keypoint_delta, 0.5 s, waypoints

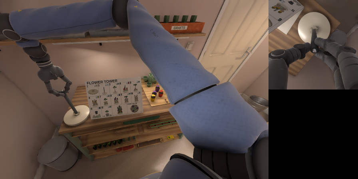R -460 391 455, 0 100 1, -71 1 -70, 6, tips 0 -16 176, 15 12 178, -15 14 178. Base. Head -25 39. Camera 648, 0 63 77, 100 0 0

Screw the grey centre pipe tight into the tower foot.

R500500499501501478499500520t500519491i500486494m500486494 B500500500 E501500
